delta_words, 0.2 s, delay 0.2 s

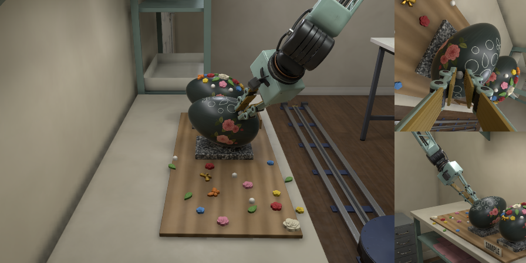R 139 400 994, -30 71 64, -30 -70 64, 19. Base. Camera 1446, 0 43 90, 100 1 0

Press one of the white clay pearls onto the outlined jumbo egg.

R up 1 near 2 tipaway 0 open 1 B500500500
